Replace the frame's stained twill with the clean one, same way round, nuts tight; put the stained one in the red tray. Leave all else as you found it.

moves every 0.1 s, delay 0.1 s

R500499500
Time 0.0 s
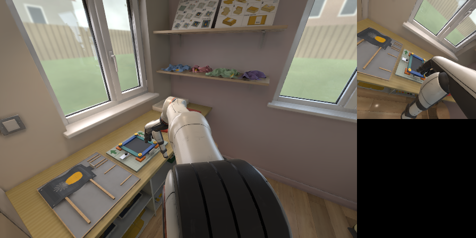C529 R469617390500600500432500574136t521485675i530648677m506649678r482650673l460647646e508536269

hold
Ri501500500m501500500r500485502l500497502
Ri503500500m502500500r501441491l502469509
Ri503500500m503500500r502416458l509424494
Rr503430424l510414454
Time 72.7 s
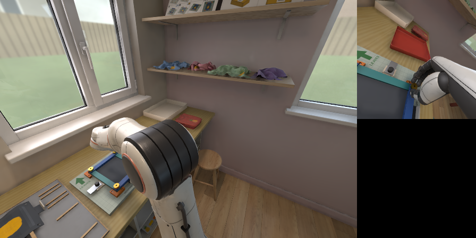C529 R444643388500600500566500575017t521548676i534586678m509585677r486557586l470558577e492538292

R501499500500478500500
R501499499500460500500r500501496l500501497
R502499498500457501500t501511497i499493498
R501499498500462501500t501513497i498492498m500495499r500502498
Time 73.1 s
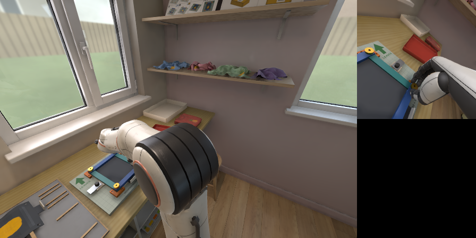C529 R444644388501600499525500597017t522548676i534586678m509585677r486558581l469559573e501536284

R501499499500466501500t501514496i498491497m499495498r500502499l500500499
R501499500501473501500t501515495r499502499
R501499500501480502500m500494497r499502499
R501499500500483501500m500495498
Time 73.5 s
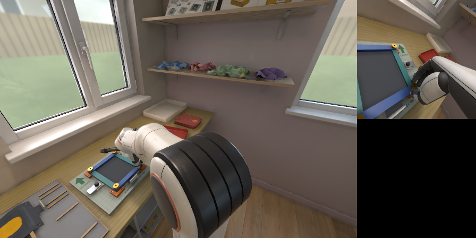C529 R444644388501600500486500599016t522548676i534586678m508585677r486560580l469559572e505535279

R501499500500484501500
R501499500500484501500
R502499500500484501500
R502499500500484501500
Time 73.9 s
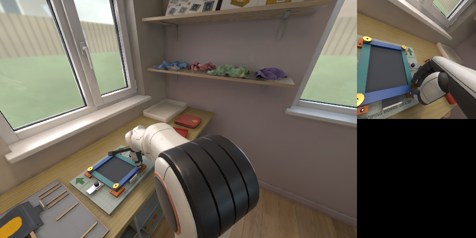C529 R444644388500600500459500591016t522548676i534586678m508584677r485561580l469559572e506535278

R501499500500484501500
R501499500500484500500
R501499500500485500500
R501499500500484501500
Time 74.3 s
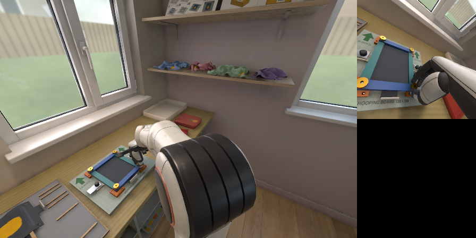C529 R444644388501600500438500579016t522548676i534586678m508585677r485561580l469559572e506535280

R500499500499484501500
R500499500499482500500
R500499500500478500500
R501499499500474501500
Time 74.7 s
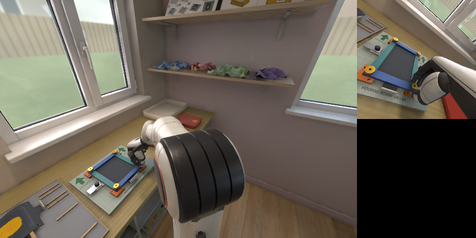C529 R444644388501600500421500562016t522548676i534586678m508585677r485561580l469559572e505536283

R501499500499473501500
R501499500499469500500t500514496
R500500500499462500500
R500500500499457500500
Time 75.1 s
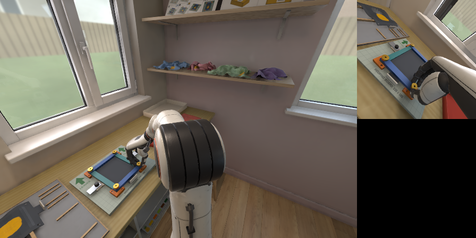C529 R444643388500600501402500521016t521548676i534586678m508585677r485561580l469559572e503537293

R501500499498453500500
R501500499498450500500
R501500499498449499500
R501499499498455499500
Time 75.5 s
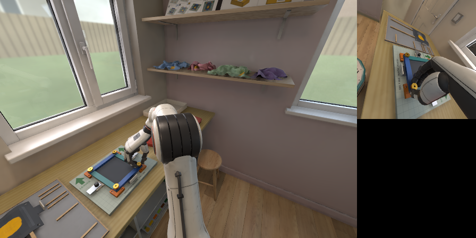C529 R444643388499600502419500442016t521548676i534586678m508585677r485561580l469559572e496546317

R501498499498475498500
R501497499
R501497499499499499500
R501497499
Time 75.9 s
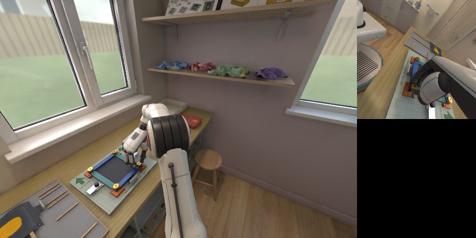C529 R444643388500600500433500425016t520548676i534586678m508585677r485561580l469559572e493550322

hold
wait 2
R502500498t501509497i499494498m500496498
R502501498t500502500i500499500m500499500
Rt500499500i500501500m500501500
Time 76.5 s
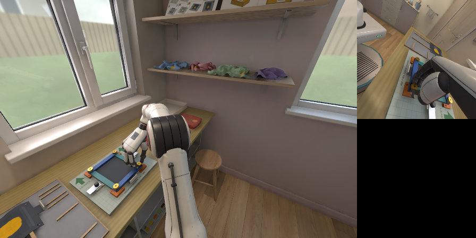C529 R444643388500600500433500425017t520548676i534586678m508585677r485561580l469559572e493550322

R501499498500504500500t500499500i500502500m500502500
R501500499500522500500t500499500i500502500m500502500
R501499499500541500500t500498500i500503500m500503500
R501498499501550500500t501497500i500503500m500503500
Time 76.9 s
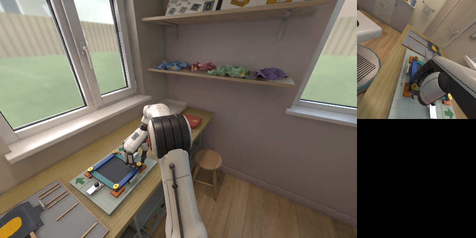C529 R444643387500600499423500436021t520546676i534588678m508587677r485561580l469559572e495548319

R501498499501552500500r500500501l500500501
R501499499501549501500t501498500i500502500m500502500r500500504l500499502
R501499499502545501500t501498500m500502500r500499506l501497507
R501498498503539500500r501495507l501498504
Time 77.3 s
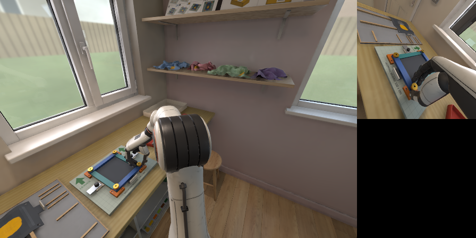C529 R444643388500600498400501505027t521543676i534591678m508590677r485561581l468559573e501539301

R501498498502532500500i500501500r500497508l501498507
R500499499502528500500r500498506l501499506
R500499500502527500500r500501505l501499506
R500499499502523500500r500500503
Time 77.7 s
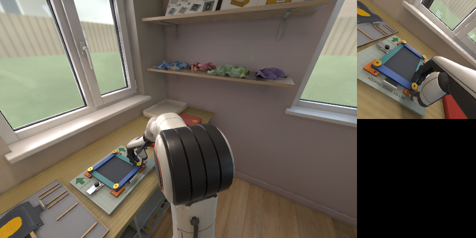C529 R444643387500600499418501558029t521541676i534592678m508592677r486557591l469556583e504536284

R500499499501519500500
R500499499501516499500
R500499499501515499500
R500499499501515500500
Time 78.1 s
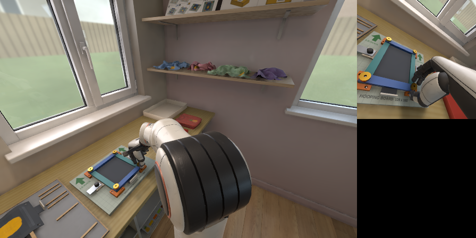C529 R444643387500600499438501579030t521541676i534592678m508592677r486557594l470555584e506535279

R500499500501516500500
R499499500500516500500
R499500499500516499500
R500500499500516499500
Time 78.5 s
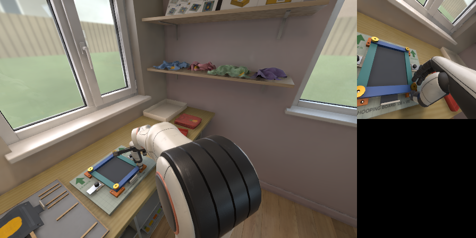C529 R444643387499600499456500590030t521541676i534592678m508592677r486557594l470555584e506535277

R500499500500516500500
R500499500500516500500
R500500499500517499500
R500500499500519499500
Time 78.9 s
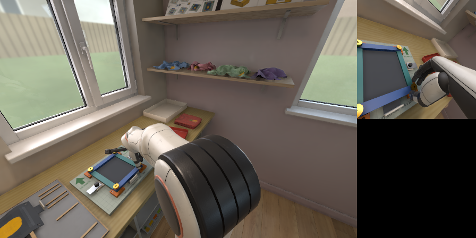C529 R444643387499600500480500598030t521541676i534592678m508592677r486557594l470555584e506535277

R500500500500525499500
R500500500500532499500
R500500500500537499500
R500500500500542499500
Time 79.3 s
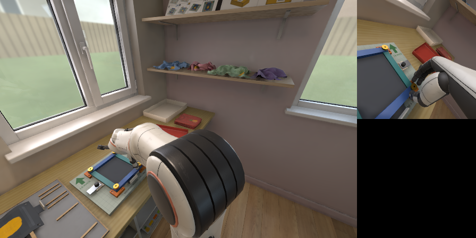C529 R444643387499600500518500598030t521541676i534592678m508592677r486557594l470555584e503536281

R500501500500542499500
R500502499499526499500
hold
R501500499499501499500
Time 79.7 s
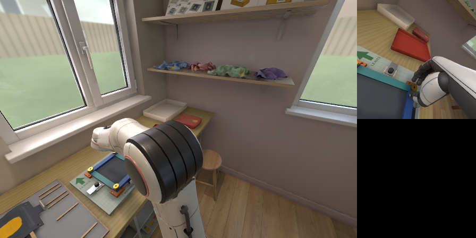C529 R444643388499600501567499575030t521541676i534592678m508592677r486557594l470555584e492538291

hold
hold
Rt500502500i500497500m501498500
Rt500508500i500492500m501492500
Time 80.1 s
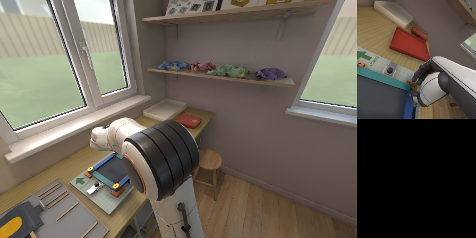C529 R444643388500600501567499575030t521541676i534592678m508592677r486557594l470555584e492538292

R500499500t500501500i499500500m501500500
Rt501506498i499498499m500499499r500500498l500500498
Rt501510496i499497498m499498498r500500496l501501496
Rt501516496i500492498m499492498r500500496
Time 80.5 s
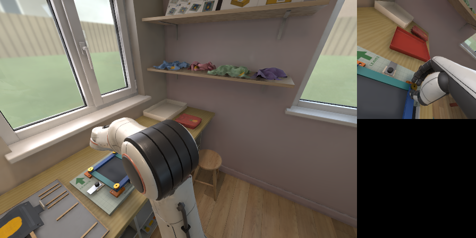C529 R444643388500600500567499575023t521545676i533589678m509589677r486557593l470555584e492538292

Rr500500496l501501496
Ri499492498r500500496l501501497
Rt501508498i499495499m500498499r500501496l501501497
Rr500501496l500501497
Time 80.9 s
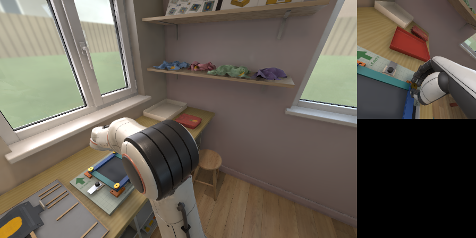C529 R444643388500600500567499575016t522549675i534587677m509586677r486557587l470557578e492538292

Rr500501496l500501497
Rr500501496l500501497
R501500500500495500500
R501499500500477500500r499501497l500501497
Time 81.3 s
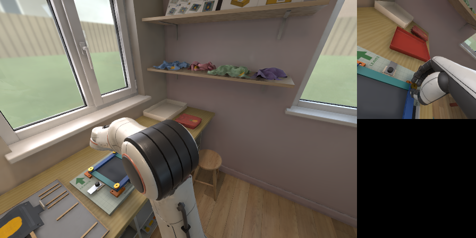C529 R444643388500600500567499575017t522548676i534587678m509586676r486558583l470558575e492538292

R501499500500461501500
R501499499500458501500t501510497i499494498m500497499r499502498
R501499499500461501500t501512497m500496499
R501499499500466501500t501514496i499493498m500495498r500502499
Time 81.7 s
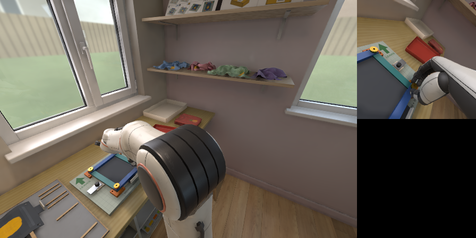C529 R444643388501600499518500598017t522549675i534587677m509586676r486560580l469559572e503536281

R501499499501474501500
R501499500501480501500i498491498m500494498
R501499500500483501500
R501500500500484501500
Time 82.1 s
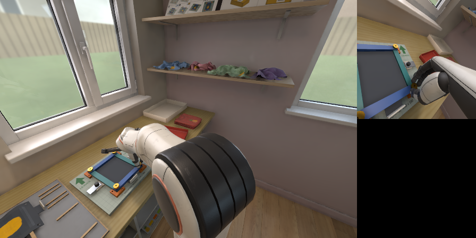C529 R444643388501600500480500598016t522549676i534587678m509586677r486561579l469559572e506535278

R501500500500484501500
R501500500500484501500
R501500500500484501500
R501500500500484501500
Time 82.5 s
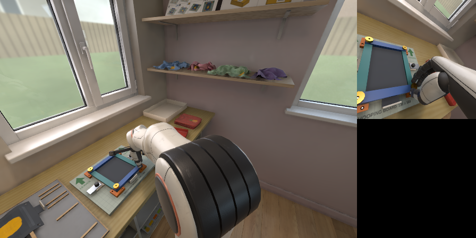C529 R444643388500600500456500590016t522549676i533587678m509585677r486561579l469559572e506535278

R501500500500484500500
R501500500500484500500
R501500500500484501500
R501500499499484501500
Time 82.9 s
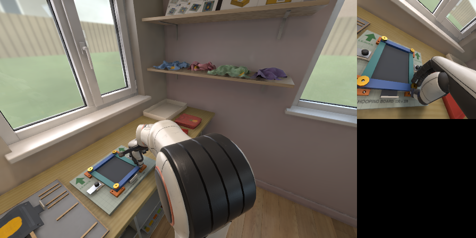C529 R444643388501600500438500578016t522549676i533587678m509585677r486561579l469559572e506535279

R501500499499481500500
R500500500499477500500
R500500500500474501500
R500500500500473501500
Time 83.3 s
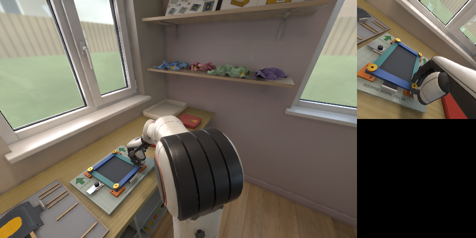C529 R444643388500600500415500553016t522549676i533587678m509585677r486561579l469559572e504536287

R500500499499469500500
R500501499498462500500
R501501499498457500500
R501501499499452500500
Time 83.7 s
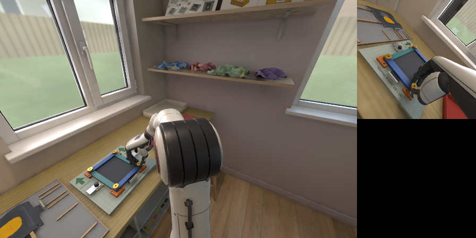C529 R444643388500600501401500512016t522549676i533587678m509585677r486561579l469559572e502538297

R501501499499449500500
R500501499498448499500
R500500499497457498500
R500498499498477498500
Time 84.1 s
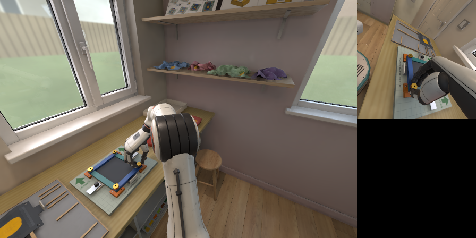C529 R444643388499600502425500434016t522549676i533587678m509585677r486561579l469559572e494548320

R501497498
Rt499514496i499491497
R501498499499500499500
hold
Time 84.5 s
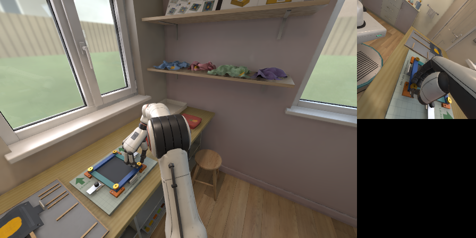C529 R444642388500600501433500426016t522549676i533586678m509585677r486561579l469559572e493549321

hold
R501500498t501508498i499495499m500497499
R501501498t500501500i500499500m500499500
Rt500499500i500501500m500501500
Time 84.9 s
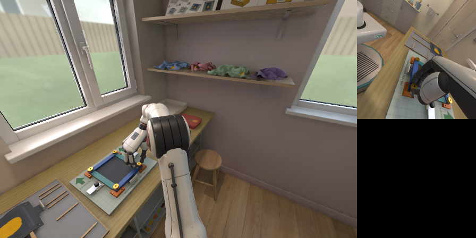C529 R444643388500600500433500425017t521548676i534586678m509586677r486561579l469559572e493550322

R502501499499503500500t500499500i500502500m500502500
R502501499500522500500t500499500i500503500m500502500
R501500499500541500500t500498500i500503500m500503500
R501498499501550500500t501497500i500503500m500503500
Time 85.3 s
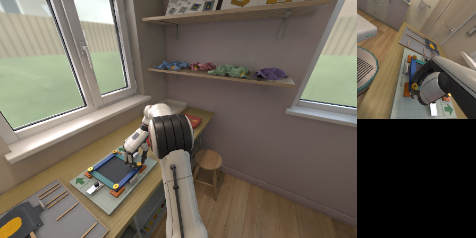C529 R444643387501600499419500442021t520546676i534589678m509588677r486561579l469559572e494548319

R501498499501552501500
R501498499502549501500t501497500r500497504l500499502
R501498499502545500500t500498500i500501500m500501500r500497509l501497508
R501498499502539500500t500498500r500498506l501498506
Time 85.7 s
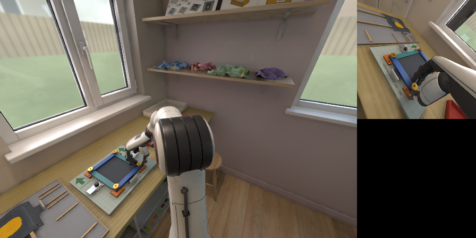C529 R444643388501600498402501521028t521542676i534591678m509591677r486558584l469558575e502538296

R501498499503532501500r500499504l501497505
R501498499503528500500m500501501r500500503l501498504
R501499499502526500500l501498504
R500499499501523500500r500500503
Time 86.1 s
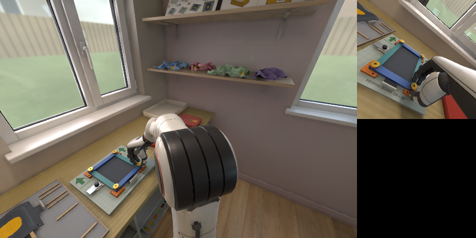C529 R445643388500600499421500561030t521541676i534592678m509592678r486558589l470555582e505536284

R500499499501519500500r500500503l500500502
R499498500501517499500r500500503l500501502
R499499500501516499500r500500503
R500499500501516500500
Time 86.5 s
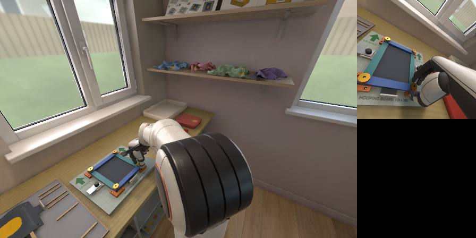C529 R444643388500600499441501581030t521541676i534592678m509592678r486557593l470555584e506535279

R500499499501516500500
R500499499501516499500
R500499499500516499500
R500499500500516500500
